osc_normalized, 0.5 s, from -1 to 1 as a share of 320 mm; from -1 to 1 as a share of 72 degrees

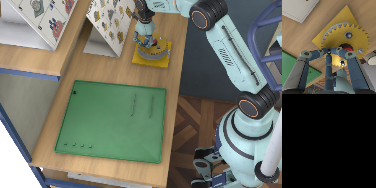R 460 -345 100, 0 0 -100, -95 -31 0, 12, tips 0 -14 146, 12 7 146, -13 7 146. Base. Camera 290 795 1255, 9 -59 -81, -98 -17 1

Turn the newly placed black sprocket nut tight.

[0.000, 0.000, 0.001, -0.001, -0.001, 0.755, 0.79, 0.000, -0.003, 0.000, 0.003, 0.003, 0.000, -0.003, 0.001, 0.000, 0.000, 0.000, 0.000]
